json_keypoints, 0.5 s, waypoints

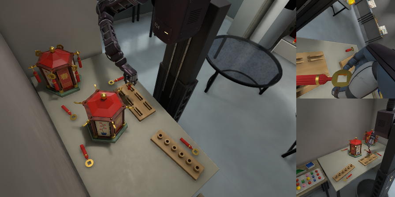R 240 -50 191, 18 25 -95, -59 80 10, 22, tips 13 15 105, 12 63 105, 5 37 59, -9 34 52, -18 33 47. Base. Camera 631 483 910, -45 -43 -78, -79 60 12
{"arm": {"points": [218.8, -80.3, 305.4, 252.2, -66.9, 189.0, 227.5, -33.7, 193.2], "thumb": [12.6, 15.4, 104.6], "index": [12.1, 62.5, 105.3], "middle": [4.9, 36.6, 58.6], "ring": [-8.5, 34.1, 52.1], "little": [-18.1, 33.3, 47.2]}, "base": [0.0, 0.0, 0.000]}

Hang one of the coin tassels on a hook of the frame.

{"arm": {"points": [218.6, -78.8, 305.6, 247.8, -60.0, 189.9, 231.4, -38.1, 192.6], "thumb": [12.7, 20.5, 103.9], "index": [12.5, 57.6, 104.7], "middle": [4.8, 36.6, 60.1], "ring": [-8.6, 34.2, 52.0], "little": [-17.3, 32.6, 48.7]}, "base": [-0.2, 1.8, 0.002]}
